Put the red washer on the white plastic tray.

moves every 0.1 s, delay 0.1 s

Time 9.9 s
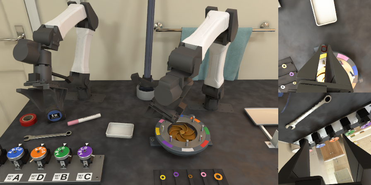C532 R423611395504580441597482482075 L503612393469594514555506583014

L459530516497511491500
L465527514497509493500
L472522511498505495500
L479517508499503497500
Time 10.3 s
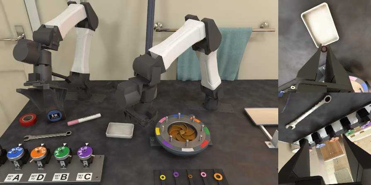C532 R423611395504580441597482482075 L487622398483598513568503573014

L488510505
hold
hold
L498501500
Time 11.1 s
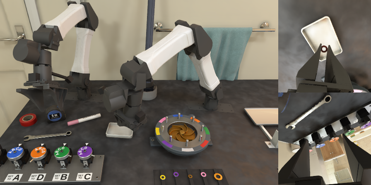C532 R423611395504580441597482482075 L481628401485598513570501571014

L495520502
L498518501
L500514501
hold
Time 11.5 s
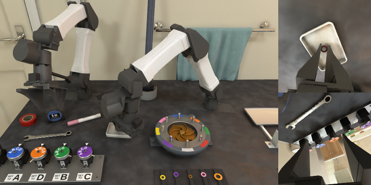C532 R423611395504580441597482482075 L479634401485598512570502571015

hold
L501507501
hold
L501507501500500499513
hold
L501507502
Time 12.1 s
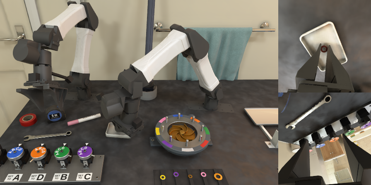C532 R423611395504580441597482482075 L478634401484598512570502571015

hold
L501504501
L500497500
L500488500
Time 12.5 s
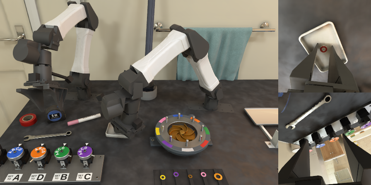C532 R423611395504580441597482482075 L479635401484598512570502571028

L500476499
L502467497
L504461495
L507461492
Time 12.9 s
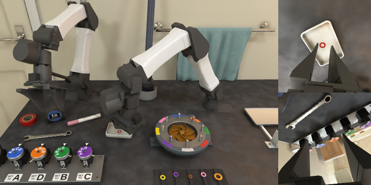C532 R423611395504580441597482482075 L479630401486598513570500571028

L508466491
L507473493
L504484496
L502492498
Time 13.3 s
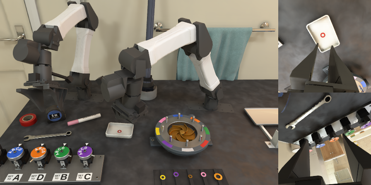C532 R423611395504580441597482482075 L482616398486598513570501571028

L501496499
hold
hold
hold
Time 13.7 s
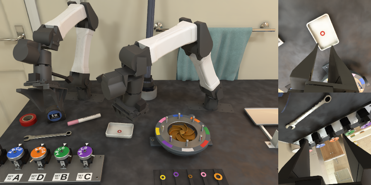C532 R423611395504580441597482482075 L482614398486598513570501571028

hold
hold
hold
hold
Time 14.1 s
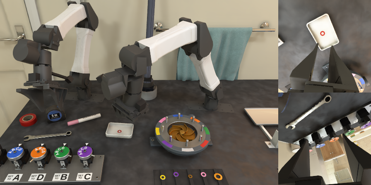C532 R423611395504580441597482482075 L482614398486598513570501571028

done
